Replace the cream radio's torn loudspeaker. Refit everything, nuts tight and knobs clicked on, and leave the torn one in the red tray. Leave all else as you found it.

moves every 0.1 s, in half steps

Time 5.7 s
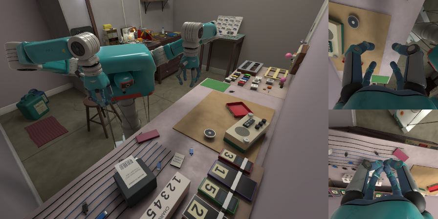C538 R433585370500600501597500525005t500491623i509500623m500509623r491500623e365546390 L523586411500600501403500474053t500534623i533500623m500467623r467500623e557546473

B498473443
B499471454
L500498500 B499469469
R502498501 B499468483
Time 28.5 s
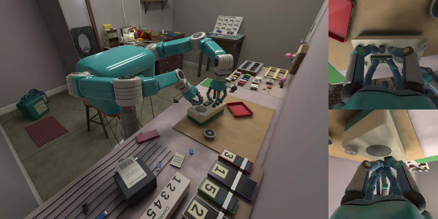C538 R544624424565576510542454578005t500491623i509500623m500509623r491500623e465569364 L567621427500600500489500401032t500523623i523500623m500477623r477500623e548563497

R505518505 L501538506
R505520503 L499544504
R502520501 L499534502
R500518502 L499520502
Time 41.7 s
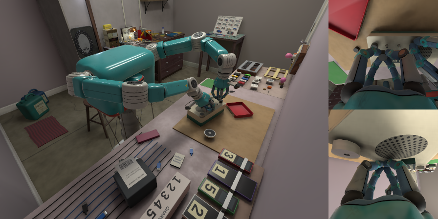C538 R560631419566575511541453578004t500492622i509500623m500509623r491500623e469576370 L574623438500600500490500401013t500514622i515500623m500488621r489500621e550564505

R498506500t500485506 L518496582t501480487i470503478m503522485r521503486
R498504500t500487506 L520510598t501480487i470503478m503522485r521503486
R498504500 L518522601t501480487i470503478m503522486r521503487
R498506499t500490505i507500503 L516538591t501480487i470503478m503521486r521503487
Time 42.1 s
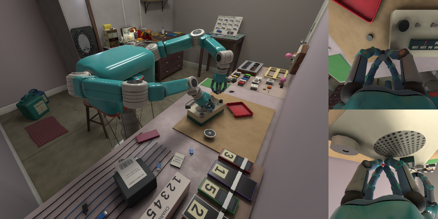C538 R560630419565575511541453578007t500489625i512500625m500509623r491500623e469576370 L578626458500600500490500401013t500514622i515500623m500488621r488500621e551563523

Rt500491504i505500502 L515554577t501480487i470503478m503521486r520503487
Rt500492503i504500502 L512566557t501480487i470503478m503521486r520503487
Rt500493502i502500501 L507572535t501480487i470503478m503521486r520503487
Rt500494502 L502564516t501480487i470503477m503521486r520504487
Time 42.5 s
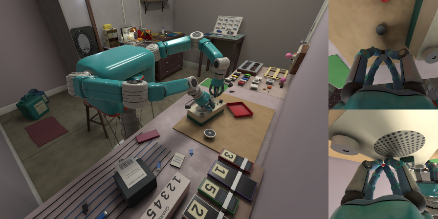C538 R560630419565575511541453578007t500489625i512500625m500509623r491500623e469575370 L580641469500600500490500401013t500514622i515500623m500488621r488500621e551568533

Ri501500500 L501548506t501480487i470503477m503521486r520504487
Rt500495502i501500500 L500530500t501480487i470503478m504521487r520504488
Ri501500500 L498516500i470503477m504521486r520504487
Rt500495502i500500499 L498508500t501480486i470503477m504521486r520504487
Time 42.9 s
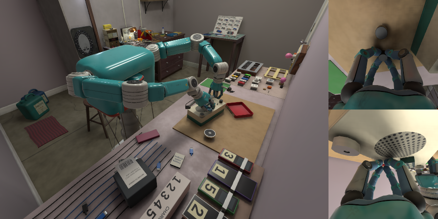C538 R560630419565575510541453578006t500490624i511500624m500509623r491500623e469576370 L580646470501600500490500401012t500514622i515500622m500488621r488500621e552572532

Rt500495502 Lt501477484i467503473m503524483r524504484
Rt500496501i499500500 Lt501474481i463503468m503528479r527504480
Ri498500500 Lt501470476i460502461m503532473r532503473
Lt501470475i459502459m503532472r532503472
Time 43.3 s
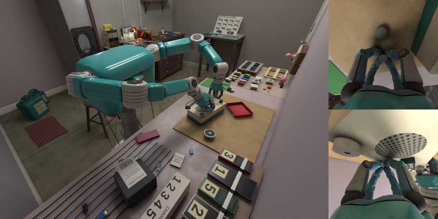C538 R560630419565575510541453578005t500491623i510500624m500509623r491500623e469576370 L580647469501600500490500401012t500514622i515500622m500489620r489500621e552572533

Lt500483490i475502484m502518489r518502489
L500502500t500500501i499500500m500500501r500500501
Ri499500500 Lt500502500i501500500m500498500r498500500
Ri499500499 L500500502t500502500i502500500m500497500r497500500
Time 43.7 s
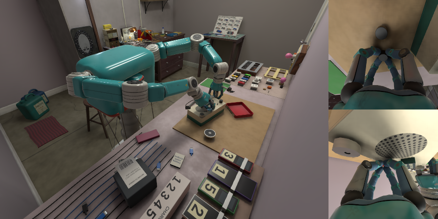C538 R560631418565575510541453578005t500491623i509500624m500509623r491500623e469576370 L581647469501600500490500401016t500517622i517500622m500487621r487500622e552572532

L499500502t500503499i503500499m500497499r497500499
Lt500505500i505500500m500493501r493500501
Rt500496502 Lt500507501i506500501m500493502r492500502
Lt500507502i506500502m500494502
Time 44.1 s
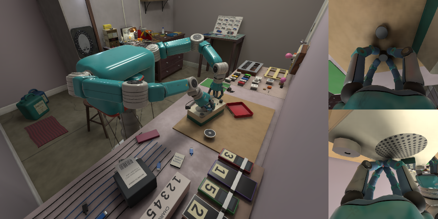C538 R560631418565575510542454578004t500491623i509500623m500509623r491500623e469576370 L580647470500600500490500401025t500520622i520500622m500482622r482500622e552572533

Lt500507501i506500501m500496501r494500501
Lt500505501i505500501m500496501r495500501
L500496500t500504501i505500501m500496501r495500501
L500494500t500500501i502500501r497500501e499490496
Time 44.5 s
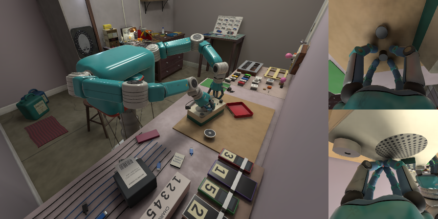C538 R560631418565575510542454578004t500491623i509500623m500509623r491500623e469576370 L580646470500600500490500401035t500526623i525500623m500478623r477500623e552572533

L500482500t500494498i491500497m500509497r509500497
L498464500t500485494i479500491m500520491r521500491
L499448496t500499500i499500500m500500501r501500500
L499438488t500503502m500492503r492500503
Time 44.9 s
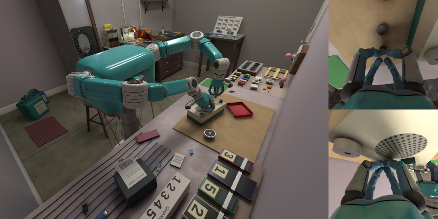C538 R560631418565575510542454578004t500491623i509500623m500509623r491500623e469576370 L580639469500600500490500401020t500519621i515500620m500486620r486500620e551568533

L499432469
L498430449r494500502
L497440429
L498454414
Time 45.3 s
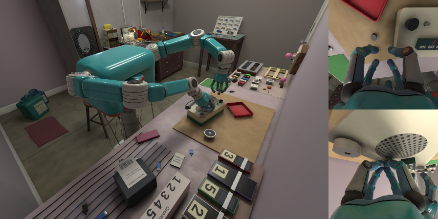C538 R560631418565575510542454578004t500491623i509500623m500509623r491500623e469576370 L580625457500600500490500401032t500523623i522500623m500477623r477500623e551564525

L497468410
L497478412
L497488431
L498494457
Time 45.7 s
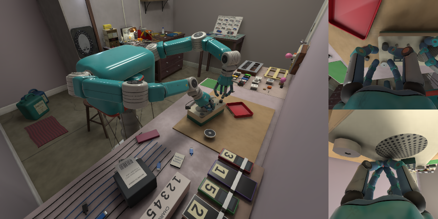C538 R560631418565575510542453578004t500492623i509500623m500509623r491500623e469576370 L580622440500600500490500401032t500523623i523500623m500477623r477500623e551564507

L500496482
hold
hold
hold
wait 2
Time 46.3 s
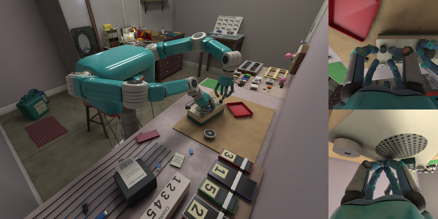C538 R560631418565575510542454578004t500492623i509500623m500509623r491500623e469576370 L580621438500600500490500401032t500523623i523500623m500477623r477500623e550564504

hold
hold
L497498503
hold
L498496500
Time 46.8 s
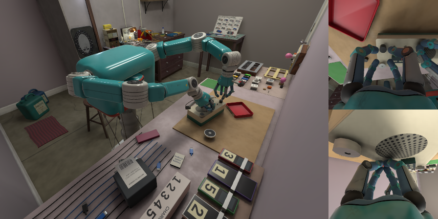C538 R560631418565575510542454578004t500492623i509500623m500509623r491500623e469576370 L580622439500600500490500401032t500523623i523500623m500477623r477500623e551564505

hold
hold
R500496502 L500510502
R503488505 L500522502
R506484507 L499536502
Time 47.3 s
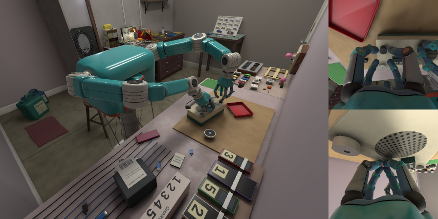C538 R560630419565576510542454578007t500489624i509500623m500509623r491500623e469575370 L580624439500600500490500401032t500523623i523500623m500477623r477500623e551565505

R505484505t500499500 L498542500
R501496504t500503499 L498534500
R499510502 L498520500
R498514500t500503499 L498508500
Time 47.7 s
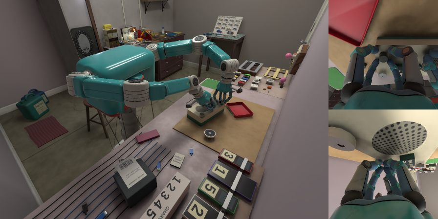C538 R561630420565576510542454578006t500490624i509500623m500509623r491500623e470576371 L580631439500600500490500401032t500523623i523500623m500477623r477500623e551569505

R500510500
Lr499500500
Lt500501500
hold
hold
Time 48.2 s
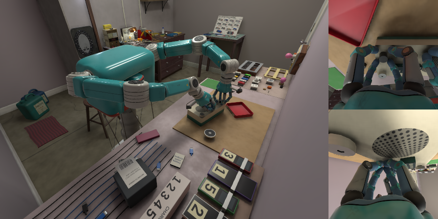C538 R561631419565575510542454578003t500492623i509500623m500509623r491500623e470576371 L580631439500600500490500401032t500523623i523500623m500477623r477500623e552569504

R498506500t500498500 Lm500499501r498500501
R498510500
Rt500498501i500500501
Ri501500501
Rt500497502
Ri502500501 Lm500498501
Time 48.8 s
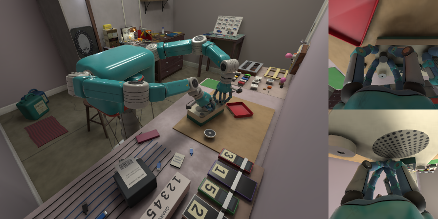C538 R561631419565575510541453578003t500493622i508500623m500509623r491500623e470577371 L580631439500600500490500401032t500523623i523500623m500477623r477500623e551569504

L498502500t500496500i497500500m500503501r503500501
R499512502t500496502 L498496500t500488500i489500500m500511500r511500500
R499516502 L498490500t500488500i489500500m500512500r512500500
R499520502i503500502 L500490500t500493497i490500496m500511495r511500495
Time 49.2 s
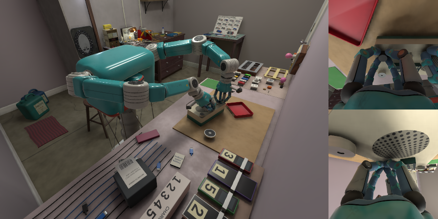C538 R561631419566575510541453578003t500493622i507500622m500509623r491500623e470577371 L579630439500600500490500401016t500515624i516500624m500485624r486500624e551569504

R499522502t500495503 Lt500483489i475500483m500525483r525500483
R499526502i504500502 Lt500474480i464500469m500535470r534500471
R499528502 L502490500t500471477i461500463m500537466r536500466
Rt500494504i505500503 L502486500i461500463m500535467r535500468
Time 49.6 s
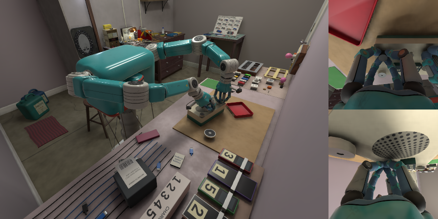C538 R561631419566574510541453578002t500494622i507500622m500509623r491500623e470577371 L579631439500600501490501401011t500514622i515500622m500489621r490500621e551569505

Rt500493504 L503482497t500471477m500534469r533500470
R498528500t500492504i506500503 L503478497
Rt500491504i507500503 L502488500m501533470r532501471
Rt500490504i508500503 L502492500t500476482i465501471m501528478r527501479
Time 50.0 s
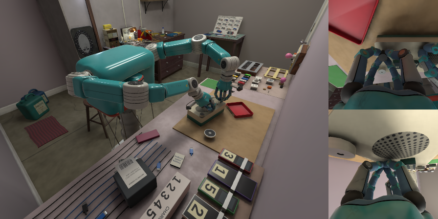C538 R561631419566574511541453578002t500494622i507500622m500509623r491500623e470577371 L579628439500600500490500401011t500514622i515500622m500489621r490500620e551567505

Ri508500504 L502492500t500479486i468501477m501523484r522501485
Rt500489504i509500504 L500494500t500478485i468501476m501523483r522501484
Rt500489505 Li468501476m501523483r523502484
Rt500488506i510500505 Li468502476m502523483r523502484
R498528500i511500505 Li468502476m502523484r523502484
Rt500487505 Li468502476m502523484r523502484
Rt500486505i512500505 Li468502476m502523484r523502485
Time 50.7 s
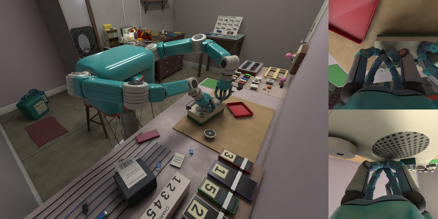C538 R561631419566574511541453578002t500493622i507500622m500509623r491500623e470577371 L579627439500600500490500401011t500514622i515500622m500489621r490500620e551567505

Rt500486506 L504500499i468502476m502523484r522503485
Rt500485506i513500506 L506500499t501478485i468502476m503523484r523503485
Ri514500506 Lt501478485i468503475m503523484r523503484
Rt500484506 Li468503475m503523484r523503484
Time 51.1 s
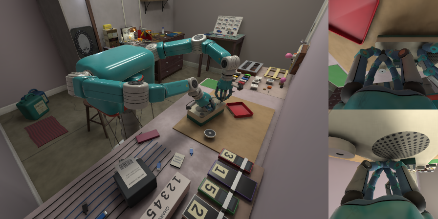C538 R561631419566574511541453578003t500493621i507500622m500509623r491500623e470577371 L580627438500600500490500401012t500514622i515500622m500489621r489500621e551567504

Rt500484507 Li468503475m503523485r522503485
Rt500483507i515500507 Li468503475m503523485r522503485
R498524500i516500507 L502496500i468503475m503522485r522503485
R498518500 L502488500t501478485i468503475m503522485r521504486e496488501
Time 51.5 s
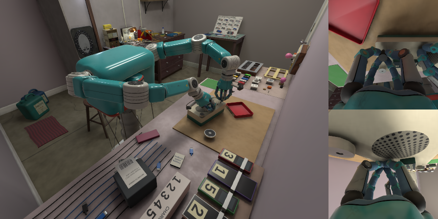C538 R561631420566574511541453578003t500493622i507500623m500509624r491500623e470577371 L580627438500600500490500401012t500514622i515500622m500489621r489500621e551567504

R498506500i517500506e501494504 L506482507t501478485i469503476m503521486r520504487
R498488499 L515480519t501478485i469503476m503521486r520504487
R489472498i514500505 L526488539500502500500t501478485i469503476m503520487r520504487
R474460496t500491504i508500503 L536506555500506500500t501478485i469504476m504520487r519504488
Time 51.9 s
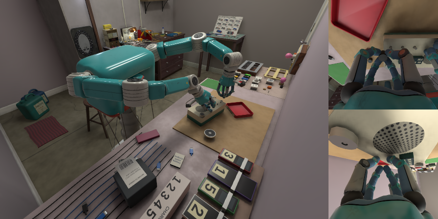C538 R559627419565576510542454578017t500478628i521500628m500509623r491500623e469574371 L584624444500600500489500401012t500514622i515500622m500489621r489500621e551565507

R454452491t500502500i496500499 L542526564500506500500t501478485i469504476m504520487r519504488
R434456483499500502500t500511496i490500496 L545540565500506500500t501478485i469504475m504520487r519504488
R421464470499500506500t500512495i489500495 L542550564500506500500t501478485i468504475m504520487r519504488
R418472458499500513500e451462444 L542556562500506500500t501478484i468504475m504520487r519505488
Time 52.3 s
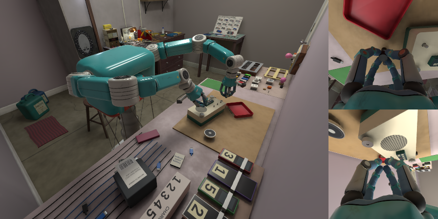C538 R545619414563577510543455578007t500488625i512500625m500509623r491500623e462566361 L594634458500600500484500401012t500514622i515500622m500489621r489500621e553570516

R418480450498500517500t500504498i496500498e448464447 L536556555500504500500t501477484i468504475m504520487r519505488
R419486446496500517500 L529554544500504498500t501477484i468504475m504520487r519505488
R418488442496500519500 L518548531t501477484i467504473m504521486r521505487
R420486441498500519500t500501500i499500500 L508534515t501476483i466504472m504522486r521505486
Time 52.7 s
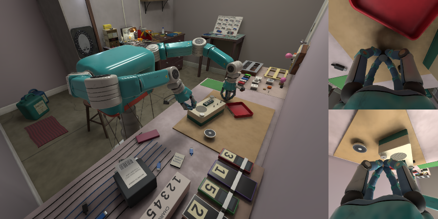C538 R527616402552585508549463579005t500490623i510500623m500509623r491500623e450560349 L599645466500600500482500402012t500514622i515500622m500489621r489500621e554576520

R420486441498500519500 L501520506500500500500t501476483i466504472m504522486r521505486
R420488441497500519500 L498512500t501476483i466504472m504521486r521505487
R420486441496500517500e432478465 L498506500t501476483i466504472m504521486r521505487
R420488441496500517500 Lt501475481i464504467m504525482r525505482
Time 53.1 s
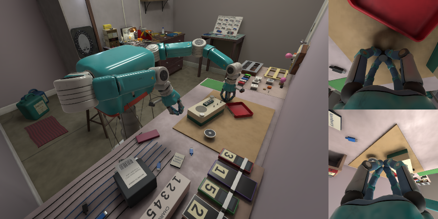C538 R510614389540591506553471580005t500491624i509500624m500509623r491500623e436556340 L600647466500600500482500402012t500514622i515500622m500488621r489500621e554577520

R422488441496500519500 Lt501473479i462503463m504529478r529505478
R422488443496500519500 Lt501471476i460503459m504532473r532504474
R422486443496500519500 Lt501471476i461503461m504532474r531504474
R420488441496500519500 Lt501471476i461503461m504531474r531504475
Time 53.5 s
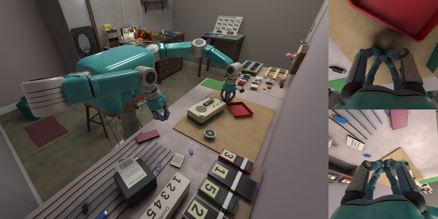C538 R492612376527596504556481581005t500491624i509500624m500509623r491500623e420554334 L600647466500600500482500402011t500514621i515500621m500489621r490500621e554577520

R420488441496500519500 Lt501471476i461503461m504531475r530505475
R422488441496500519500e428492491 Lt501471476i461503461m504530475r530505475
R422486443496500519500 Lt501471477i460504461m504530475r530505476
R422486443496500519500 Lt501471477i460504461m504530476r530505476
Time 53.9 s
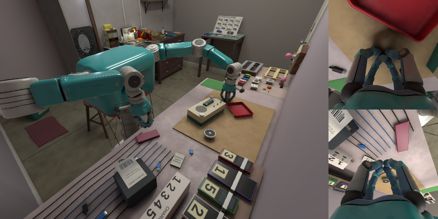C538 R474609364513599502558490581005t500491624i509500624m500509623r491500623e404553332 L600647466500600500482500402011t500514621i515500621m500489621r490500621e554577520

R424488442496500517500 Lt501471477i460504461m504530476r530505476
R427488444496502517500 Lt501471476i460504461m504530476r530505476
R438490456497500515500 Lt501471476i460504461m504530476r530505476
R456492470498500511500 Lt501471476i460504460m504530476r530505476
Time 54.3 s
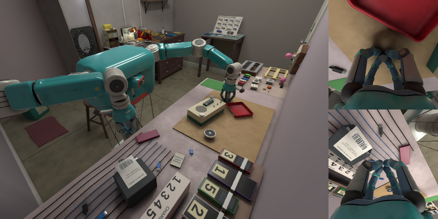C538 R459607353502600501559498581005t500491624i509500624m500509623r491500623e390554331 L600647466500600500482500402011t500514621i515500621m500489621r489500621e554577520

R475494481499500506500 Lt501471476i460504460m504530476r529505476
Lt501471476i460504460m504530476r529505476
Lt501471476i460504460m505530476r529505476
Lt501471476i460504460m505529476r529506477
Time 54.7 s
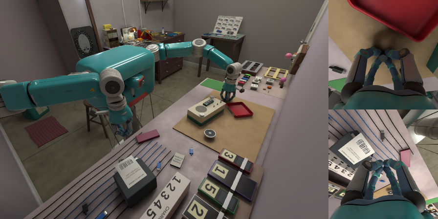C538 R457607351500600501559499581005t500491624i509500624m500509623r491500623e387555332 L600647466500600500482500402011t500514621i515500621m500489621r489500621e554577520

Lt501471476i460504460m505529476r529506477
Lt501471476i460504460m505529477r529506477
Lt501471476i460504460m505529477r529506477
Lt501471476i460504460m505529477r529506477
R502498500 Lt501471476i460504460m505529477r529506477
Lt501471477i460504460m505529478r529506478
Lt501471476i460504460m505529478r528506478
Lt501471476i460504460m505529478r528506478
Lt501476483i466502472m504523484r523502485
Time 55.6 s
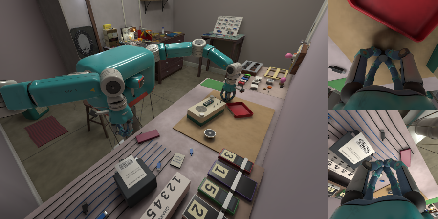C538 R457607351500600501559499581005t500491624i509500624m500509623r491500623e388555332 L600647466500600500482500402011t500514621i515500621m500489621r489500621e554577520

L498504500t500491496i486502493m502509496r508502496
R500498502 L498502500t500501500i500500501m500499500r499500500
Lt500502500i502500500m500498500r499500500
L500502500t500503500i503500500m500497500r498500500
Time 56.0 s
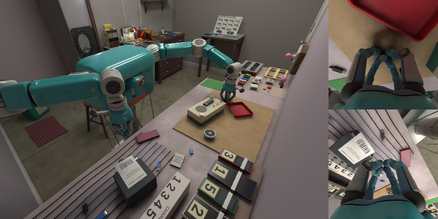C538 R458607351500600501559499581005t500491624i509500624m500509623r491500623e388555332 L600647466500600500482500402016t500516622i516500622m500487622r487500622e554577520

Lt500503500i504500500m500497500r497500500
L498500500t500506501i506500501m500492501r491500501
Lt500508501i507500501m500489501r489500501
Lt500509502i507500502m500489502r488500502
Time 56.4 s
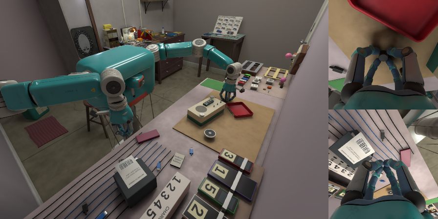C538 R458607351500600501559499581005t500491624i509500624m500509623r491500623e388555332 L600647466500600500482500402026t500521622i520500622m500481622r481500622e554577520

R498498500 Lt500508502i506500502m500490502r490500502
Lt500504501i504500501m500495501r495500501
L498500500t500493498i491500497m500509497r509500497
L498498500t500483493i478500490m500523490r523500490
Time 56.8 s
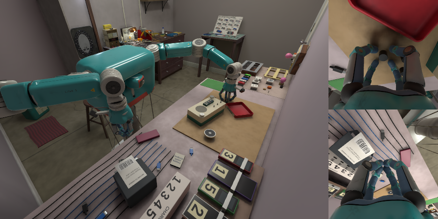C538 R457607351500600501559499581005t500491624i509500624m500509623r491500623e388555332 L600646466500600500482500402035t500525623i523500622m500476622r476500622e554577520

L498486500t500474487i467500479m500534479r534500479
L494470501t500504502i508500503m500493503r493500503
L481454507t500508504i513500505m500485506r488500505
L466446512t500509504i515500506m500483507r486500506
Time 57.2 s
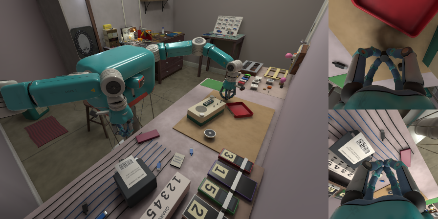C538 R458607351500600501559499581005t500491624i509500624m500509623r491500623e388555332 L598642467500600500482500402024t500520622i518500621m500483621r482500621e554574522

L445442520t500504502i507500503m500491503r493500503
L426442524i501500500m500499500r499500500e484452560
L414442529t500498499i498500499r502500499e478450563
L413444530i498500499
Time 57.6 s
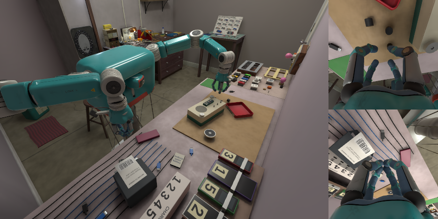C538 R458607351500600501559499581005t500491624i509500624m500509623r491500623e388555332 L586631471500600500482500402036t500525624i525500624m500475623r475500624e550564535

L413444530
L413444530m500501500
L413444530
L413444530
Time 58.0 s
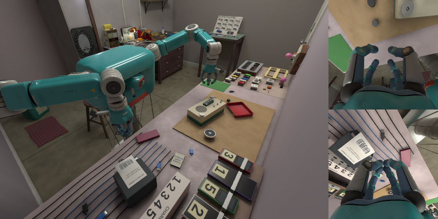C538 R458607351500600501559499581005t500491624i509500624m500509623r491500623e388555332 L565618478501600500482500402033t500523623i524500623m500476623r476500623e544558547

L416446529
L424450527
L443462520
L462476513
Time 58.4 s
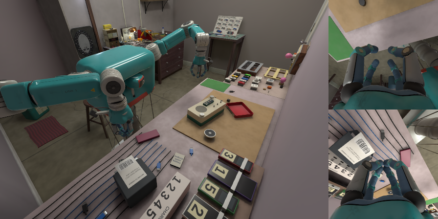C538 R457607351500600501559499581005t500491624i509500624m500509623r491500623e388555332 L549608483501600500482500402033t500523623i524500623m500477623r476500623e539554555

L481488507
hold
hold
hold
hold
